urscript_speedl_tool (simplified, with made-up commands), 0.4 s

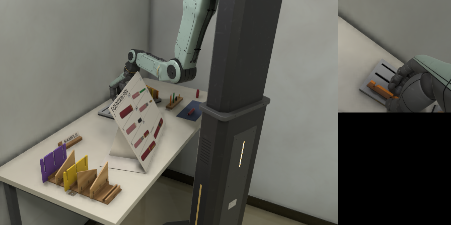R -197 750 1589, 18 98 -10, -88 21 43, 18, tips 20 37 149, 31 75 150, 8 75 150, -14 49 79. Base. Camera 817, 3 45 89, 100 -6 0

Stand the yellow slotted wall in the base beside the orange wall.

speedl(in_tool([0.028, -0.021, -0.067, 0.00, 0.00, 0.00]), a=5)
rq_move(215)
set_thumb([0.000, 0.000, 0.000])
set_index([0.000, 0.000, 0.000])
set_middle([0.000, 0.000, 0.000])
set_ring([0.000, 0.000, 0.000])
set_base([0.000, 0.000, 0.000])
